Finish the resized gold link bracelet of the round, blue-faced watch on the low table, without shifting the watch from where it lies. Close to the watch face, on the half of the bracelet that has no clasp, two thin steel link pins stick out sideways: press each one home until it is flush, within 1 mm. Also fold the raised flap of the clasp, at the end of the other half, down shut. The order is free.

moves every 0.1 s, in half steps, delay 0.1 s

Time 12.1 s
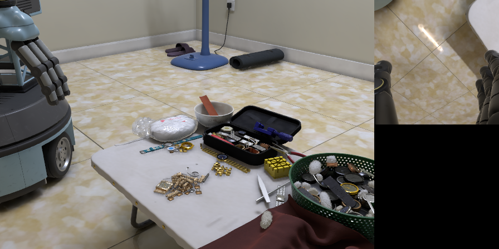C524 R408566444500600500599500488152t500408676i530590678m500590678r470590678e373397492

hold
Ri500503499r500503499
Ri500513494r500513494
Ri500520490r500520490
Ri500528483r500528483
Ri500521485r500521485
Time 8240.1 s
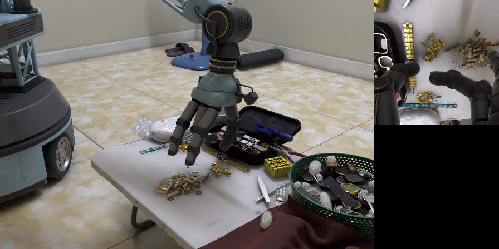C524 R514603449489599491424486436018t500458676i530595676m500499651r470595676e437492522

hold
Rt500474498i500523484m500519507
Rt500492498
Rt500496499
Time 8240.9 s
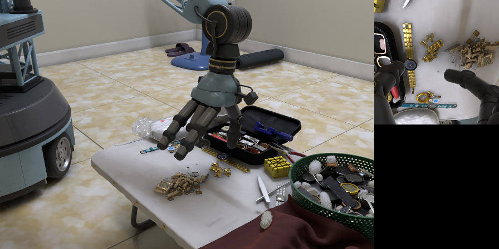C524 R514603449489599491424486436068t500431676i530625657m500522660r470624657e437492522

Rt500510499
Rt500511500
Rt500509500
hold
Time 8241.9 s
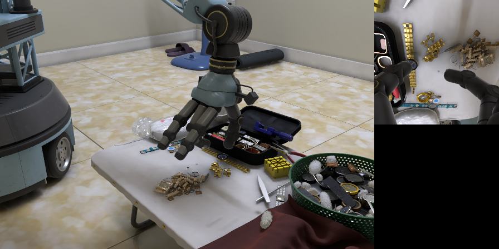C524 R514603449489599491424486436056t500443676i530625657m500522660r470624657e437492522

Rt500499502i500495504m500488495r500496504
Rt500512501i500493506m500481490r500493506
Rt500519500i500492506m500482490r500492506
Rt500517499i500492506m500489494r500492506
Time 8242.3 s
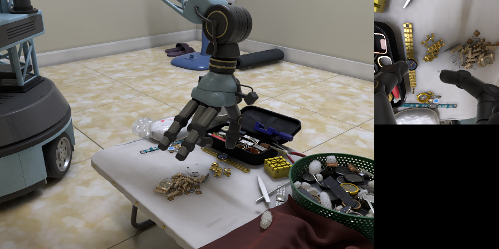C524 R514603449489599491424486436048t500440677i530621660m500512655r470621660e437492522

Rt500481499i500507494m500517509r500507495
Rt500480499
Rt500485499
hold
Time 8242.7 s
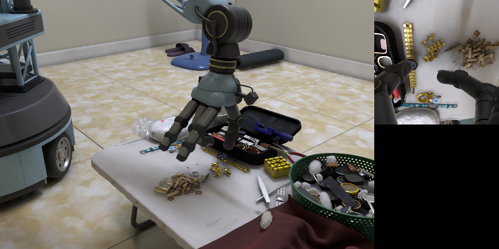C524 R514603449489599491424486436053t500439677i530622659m500515658r470623659e437492522

Rt500498500
Rt500497500
Rt500500499
Rt500504499
Rt500507500
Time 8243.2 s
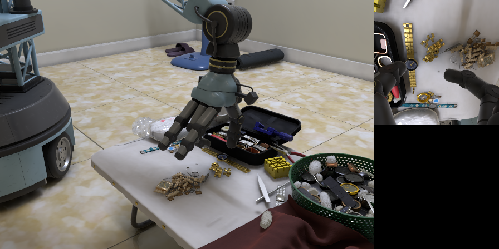C524 R514603449489599491424486436064t500435676i530625657m500522660r470624658e437492522

Rt500507500
Rt500507500
Rt500505500
hold
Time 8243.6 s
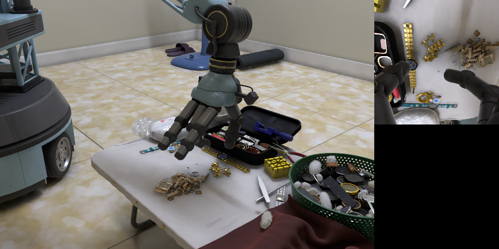C524 R514603449489599491424486436056t500443676i530625657m500522660r470624658e437492522

hold
Rt500499500
Rt500498500
Rt500497500
Rt500491501i500499501m500495498r500500499
Rt500502501i500493506m500486493r500497502
Rt500514501m500479489r500494505
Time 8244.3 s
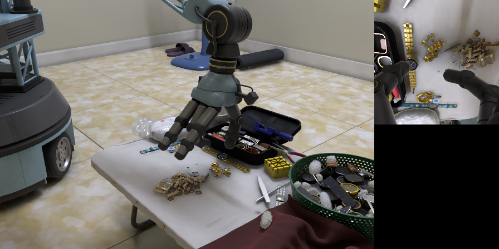C524 R514603449489599491424486436058t500439676i530624657m500519659r470622660e437492522

Rt500518500i500492506m500483490r500493505
Rt500516499i500492506m500491495r500494504
Rt500479499i500507494m500519510r500511491
Rt500478499
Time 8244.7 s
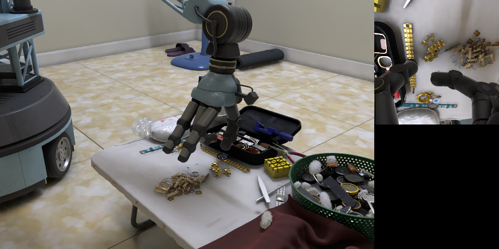C524 R514603449489599491424486436023t500455676i530615665m500501649r470608670e437492522

Rt500484499
Rt500494499
Rt500496500
Rr500501499
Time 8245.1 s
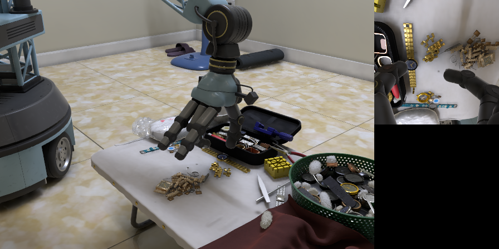C524 R514603449489599491424486436066t500432676i530625657m500522660r470624657e437492522

Rt500500499
Rt500505500
Rt500507500
Rt500508500
Rt500508500
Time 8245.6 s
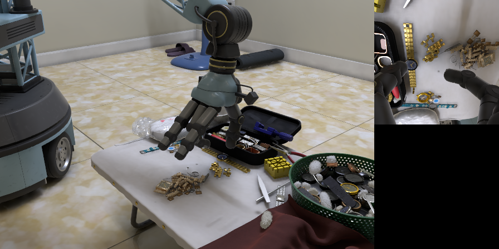C524 R514603449489599491424486436062t500437676i530625657m500522660r470623658e437492522

hold
Rt500510500m500521516r500502498
Rm500522516
hold
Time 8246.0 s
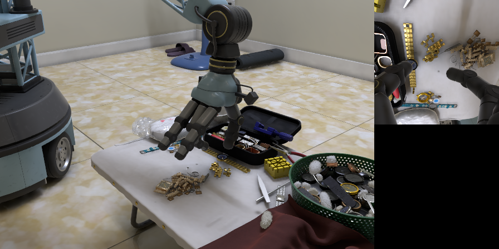C524 R514603449489599491424486436063t500446676i530625657m500533670r470623658e437492522

Rt500504500m500510505
hold
Rt500501499
hold
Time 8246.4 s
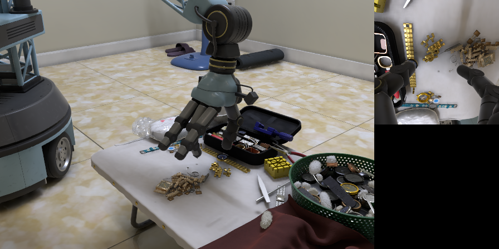C524 R514603449489599491424486436074t500450676i530625657m500548678r470623659e437492522

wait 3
Rt500504495m500497497r500502498
Rt500508490m500493492
Rt500510486m500491487
Rt500511486m500490485
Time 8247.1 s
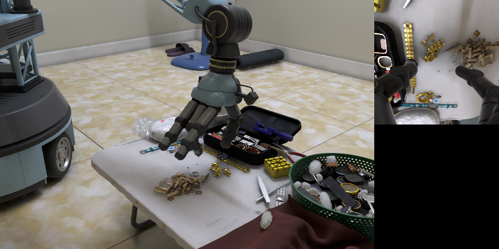C524 R514603449489599491424486436062t500456669i530625657m500542673r470622659e437492522

Rt500509491m500491490
Rm500491495
Rt500503498m500490498
Rt500502500m500490499
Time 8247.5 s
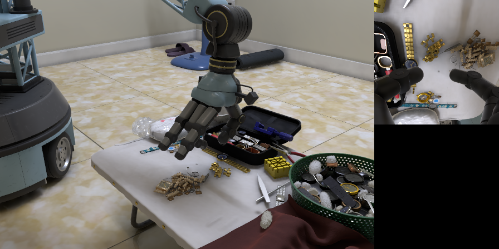C524 R514603449489599491424486436039t500467657i530625657m500530661r470622659e437492522

Rt500503501m500495500
Rt500505502m500495500
Rt500506501m500496500
hold
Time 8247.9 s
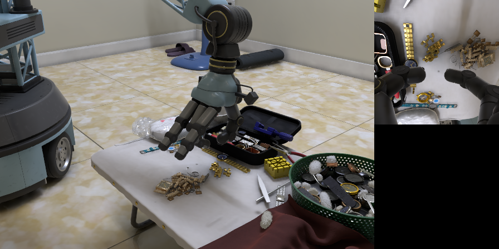C524 R514603449489599491424486436026t500472658i530625657m500521660r470622659e437492522

Rt500504500
Rt500504500
Rt500504500
Rt500501499i500499501m500497499r500502498
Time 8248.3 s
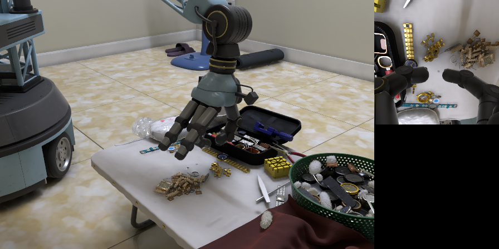C524 R514603449489599491424486436020t500476658i530625657m500519660r470622659e437492522

Ri500501500m500500501r500503497
Rt500501500m500501500r500504496
hold
Ri500499501
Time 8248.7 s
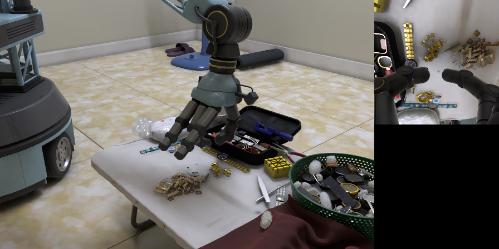C524 R514603449489599491424486436019t500478658i530624657m500520660r470622660e437492522

hold
R498504500
R492512501
R486524503
R483534505
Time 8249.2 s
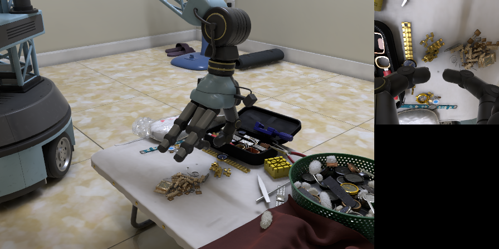C524 R512606449489599491424486436019t500478658i530624657m500520660r470622660e437492523

R485538507
R489534508
R497526507
R501516506
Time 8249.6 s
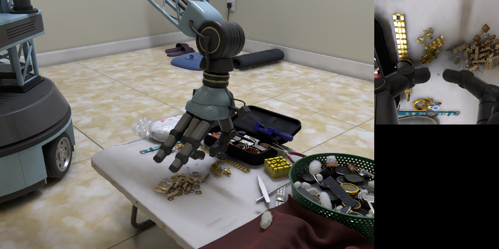C524 R510613451489599491424486436019t500478658i530624657m500520660r470622660e437494524

R505508505
R505502503
hold
hold
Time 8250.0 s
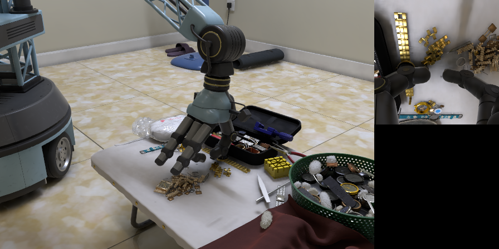C524 R511614451489599491424486436019t500478658i530624657m500520660r470622660e437495524

R500498502
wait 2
R500500500
R502500502
hold
